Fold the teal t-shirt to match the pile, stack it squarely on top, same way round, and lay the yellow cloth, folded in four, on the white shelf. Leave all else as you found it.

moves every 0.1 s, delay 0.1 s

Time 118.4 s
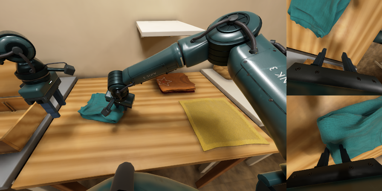C540 R477605342489592536403481518032e550521314 L429579316500600500522500402050e381527259 E492540

hold
R500503501500499500495
hold
R499502501501500500495
hold
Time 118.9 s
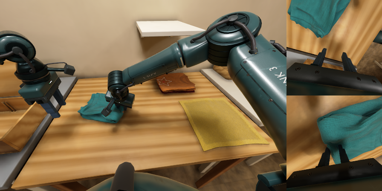C540 R477605342489592536403481517023e550521314 L429579316500600500522500402050e381527259 E492540

hold
R500503501
R500503501500500500495
hold
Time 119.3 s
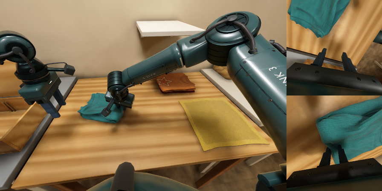C540 R477606343489592537403481518018e550521314 L429579316500600500522500402050e381527259 E492540

R500502500499500500495
hold
R501503500500500500496
hold
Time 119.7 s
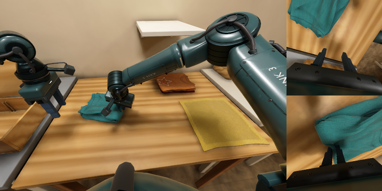C540 R476605343488592537404480518010e550521314 L429579316500600500522500402050e381527258 E492540

hold
R501504500
R501504500499500499497
hold
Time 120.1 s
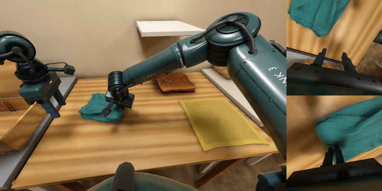C540 R476605343488592537404480517007e550521314 L429579316500600500522500402050e381527259 E492540

hold
hold
hold
hold
hold
hold
hold
R501503500
hold
R501504500
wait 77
R501499500500500500500
R500493500
R498486499500499501500
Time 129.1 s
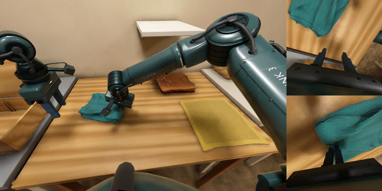C540 R477605343488592537404480518007e551521314 L429579316500600500522500402050e381527258 E492540

R496480499
R497478499500499501500
R497478500501499501500
R498478500501499502500
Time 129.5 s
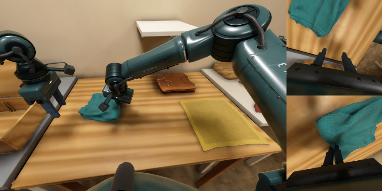C541 R475597342486592537404479516007e553517313 L429579316500600500522500402050e381527258 E492540

R498478499500498503500
R499478498500498503500
R500478497500497503500
R499478495501497503500
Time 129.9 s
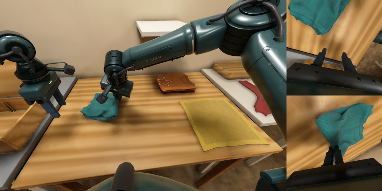C541 R475587341481591537404475513007e557513311 L429579316500600500522500402050e381527258 E492540

R499478495501497503500
R499478494500497503500
R500478494500497504500e510490495
R500479494500497504500
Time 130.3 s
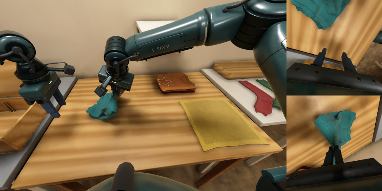C541 R474577339475590536405470509007e561509310 L429579316500600500522500402050e381527258 E492540

R499480493500497503500
R500480494500497503500
R501480493500496503500
R503480493500496503500
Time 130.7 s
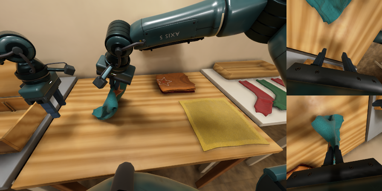C541 R474567336468588535406465503007e566507308 L429580316500600500522500402050e381527258 E492540

R504481492500496502500
R505481492500496502500
R507481492500496502500
R508481492500495502500
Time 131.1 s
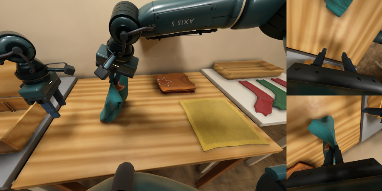C541 R476560333464587533407462498007e572505306 L429580316500600500522500402050e381527258 E492540

R509482491500495503500
R510482490500496503500
R511482491500496502500
R510484491500496502500e515496493
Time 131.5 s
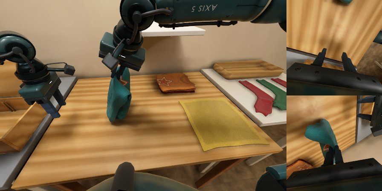C541 R480552329458586531409459492007e579504304 L429580316500600500522500402050e381527258 E492540

R509487492500497502500
R507491494499497501500
R505493496
R503497498500499500500
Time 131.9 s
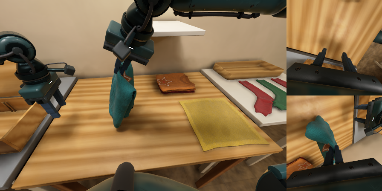C540 R484547326455585528411457488007e584504302 L429580316500600500522500402050e381527258 E492540

hold
hold
hold
hold
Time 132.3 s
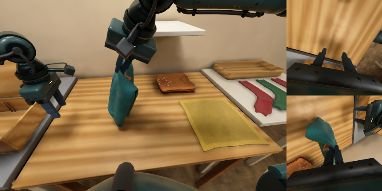C541 R485547326455585528411457488007e584504302 L429580316500600500522500402050e381527258 E492540

hold
hold
hold
hold
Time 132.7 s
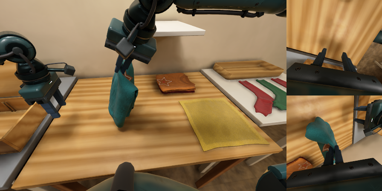C541 R485547326455585528411457488007e584504302 L429580316500600500522500402050e381527258 E492540

hold
hold
hold
hold
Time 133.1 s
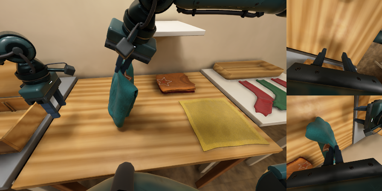C541 R485547326455585528411457488007e584504302 L429580316500600500522500402050e381527258 E492540

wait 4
R501497501500500501500
R502494501
R504492501500500502500
R506490500500500502500
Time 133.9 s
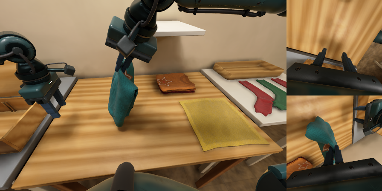C541 R485545326454584528411456488007e586504302 L429580316500600500522500402050e381527258 E492540

R507490500500500502500
R506489501500500502500
R505490501500500502500
R505492501500500502500
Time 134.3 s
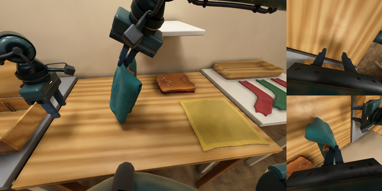C541 R488541326452583528413453488007e589504300 L429580316500600500522500402050e381527258 E492540

R504494501
R502496501499500501500
hold
hold
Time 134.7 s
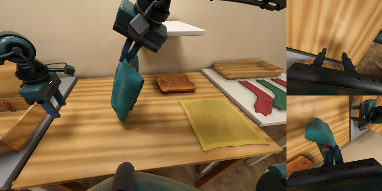C541 R489538327450582527414451488007e591505300 L429580316500600500522500402050e381527258 E492540

hold
hold
hold
B500498500
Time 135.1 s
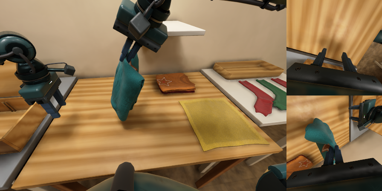C541 R489538327450582527414451488007e591505300 L429580316500600500522500402050e381527258 E492540

B500494500
B500489500
R501499500 B500484500
B500480500
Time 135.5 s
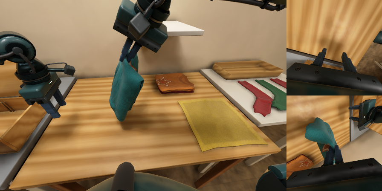C541 R489538327450582527413451488007e591505300 L429580316500600500522500402050e381527258 E492540

B500477501
B499474501
B499470501
B500467500
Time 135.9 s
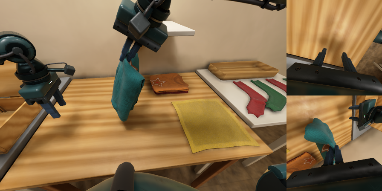C541 R489538327450582527413451488007e592505300 L429580316500600500522500402050e383527259 E492540

R501500500 B500466500
B500464500
B500463501
B500462501
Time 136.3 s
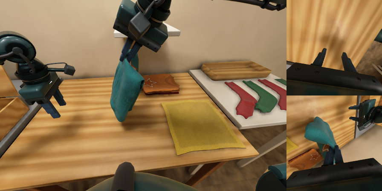C540 R489538327450582527414451488007e591505300 L429580316500600500522500402050e381527258 E492540

B499462501
B499463501
B499464500
B500465500
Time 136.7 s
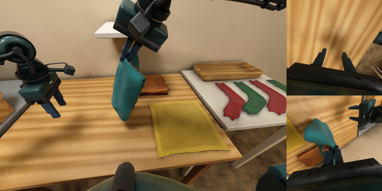C540 R489538327450582527414451488007e592505300 L429580316500600500522500402050e383527259 E492540

B500466501
B500469501
B500472500
B500476500
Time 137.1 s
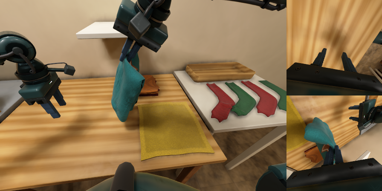C540 R489538327450582527414451488007e590505300 L429580316500600500522500402050e381527258 E492540

B500479500
B499483500
B499487501
B500491501
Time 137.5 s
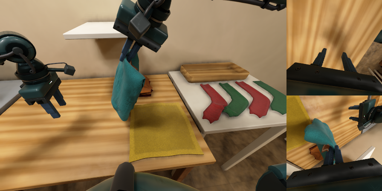C541 R489538327450582527414451488007e590505300 L429580316500600500522500402050e381527258 E492540

B500495500
hold
hold
hold
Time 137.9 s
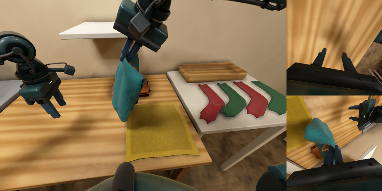C540 R489538327450582527414451488007e591505300 L429580316500600500522500402050e381527258 E492540

hold
hold
hold
hold
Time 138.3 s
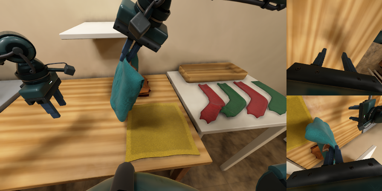C541 R489538327450582527414451488007e591505300 L429580316500600500522500402050e381527258 E492540

hold
hold
hold
hold
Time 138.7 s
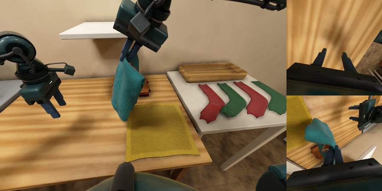C541 R489538327450582527414451488007e591505300 L429580316500600500522500402050e381527258 E492540

hold
hold
hold
hold
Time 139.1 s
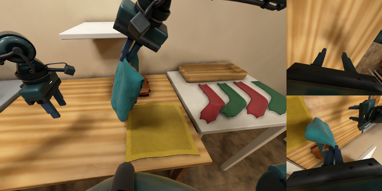C541 R489538327450582527414451488007e591505300 L429580316500600500522500402050e381527258 E492540

hold
hold
hold
hold
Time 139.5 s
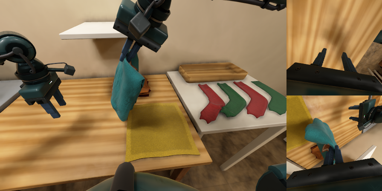C541 R489538327450582527414451488007e591505300 L429580316500600500522500402050e381527258 E492540

hold
hold
hold
hold
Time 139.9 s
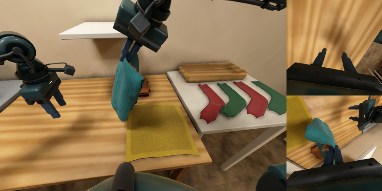C541 R489538327450582527414451488007e591505300 L429580316500600500522500402050e381527258 E492540

hold
hold
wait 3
R505500501
R511500502500500501500
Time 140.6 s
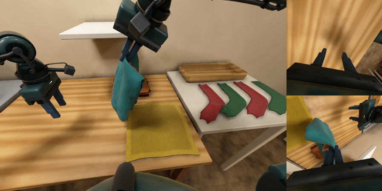C541 R490538327450582527413451488007e591505300 L429580316500600500522500402050e381527258 E492540

R518500503
R522500504500500501500
R523500505500500502500
R522500507
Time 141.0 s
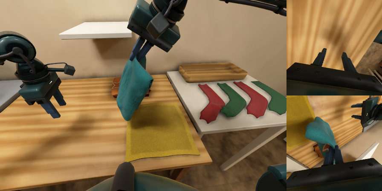C541 R499538329448581528415449488007e599509298 L429580316500600500522500402050e381527258 E492540

R521500508500500501500
R520500509500500501500
R520500509
R519500509500501501500e513507493
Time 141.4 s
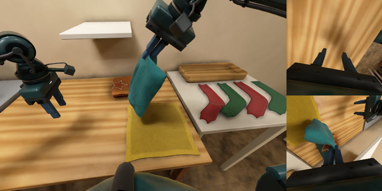C541 R507538333447580528415448488007e606514295 L429580316500600500522500402050e381527258 E492540

R518500510499501502500e512506493
R517500510
R516501511500500502500
R515501511
